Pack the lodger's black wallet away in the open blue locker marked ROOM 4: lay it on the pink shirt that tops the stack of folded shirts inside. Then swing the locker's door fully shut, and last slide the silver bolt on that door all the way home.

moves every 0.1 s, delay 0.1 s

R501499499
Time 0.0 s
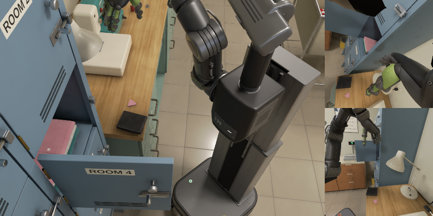C554 R474640437500600500423500437083t516498613i525600610m507602614r489602610l471598591e533630405

Rt500499500i500501500
Rt500496499i500506498m500503499r500502499
Rt500490497i500511494m500508496r500506497l499503498
Rt500487494i500515491m500511493r500509495l499505496
Rt500488494i500511492m500510493r500512492l497511491
Rm500509494r500509494l498510492
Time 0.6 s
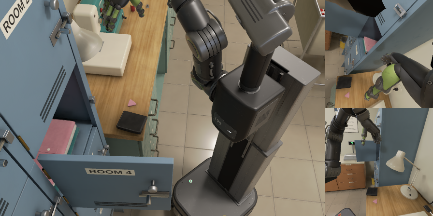C554 R474640437500600500423500437083t516488610i525612604m507610610r488608607l470599590e533630405

Rt500496498r500506495
Rr500504497
Rl499503497
R503503500500499498500l499503497
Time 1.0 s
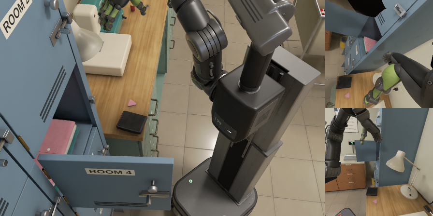C554 R474640437500600500423500437083t516483607i525615600m507617605r488616601l468607583e533630405

R507507503499498495500l499503497
R512512506498496490500
R516517509497494486500e500495515
R520522511497492483500e508492522
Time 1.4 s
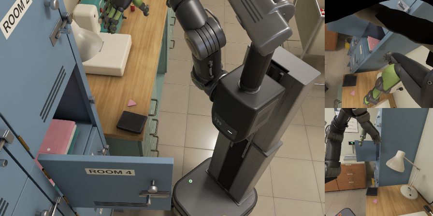C554 R477643439509600498425506434083t516482607i525616600m507617605r488617600l468610581e532630406

R522524512497491482500e513490527
R521529510497491482500e509493524
R519537508496490483500e501496516
R514548503496488486500e489501503
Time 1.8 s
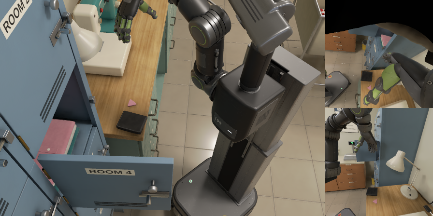C554 R485654444533594497437520425083t516482607i525616600m507617605r488617600l468610581e535627415

R507555498496487491500e477506489
R500558493497488497500e473510482
R493558488497490503500e474511480
R489557485498491508500e482509484
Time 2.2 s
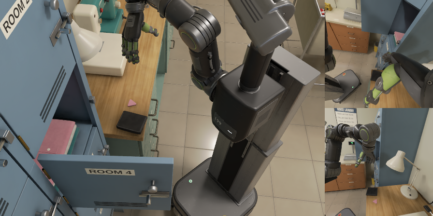C554 R488676443544590498453521414083t516482607i525616600m507617605r488617600l468610581e529629412

R485555483498492511500
R483554481498493514500
R481552480497493515500
R480552480498493516500
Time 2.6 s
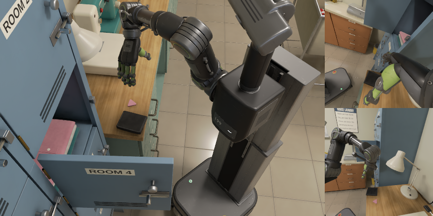C554 R481698437530595499460511409083t516482607i525616600m507617605r488617600l468610581e523632408

R480552480498494516500e483508496
R481551480498494516500e480510498
R482548481497494515500
R484540484498495513500
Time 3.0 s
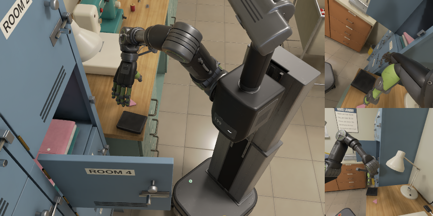C554 R472721428508600497468499405083t516482607i525616600m507617605r488617600l468610581e515635407

R488530489498497510500
R493517493499498507500
R497507496
hold
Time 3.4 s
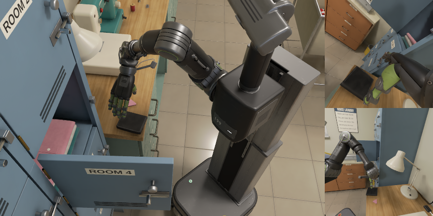C554 R468730425499600495472495404083t516482607i525616600m507617605r488617600l468610581e511637410

hold
hold
hold
R501498499
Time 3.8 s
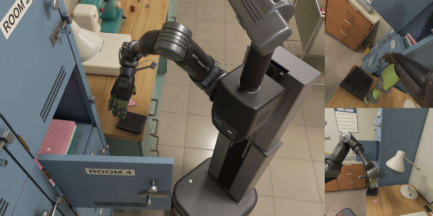C554 R468730425498600495472495404083t516482607i525616600m507617605r488617600l468610581e511637410

hold
hold
R501499499
hold
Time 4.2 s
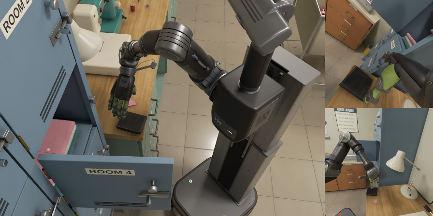C554 R468730425498600495472495404083t516482607i525616600m507617605r488617600l468610581e511636410

hold
R503513499t500504500i500496502m500496502r500497503l501498502
R505527498t500508503i500497502m500497501
R506540498t500502500m500497502r500498501
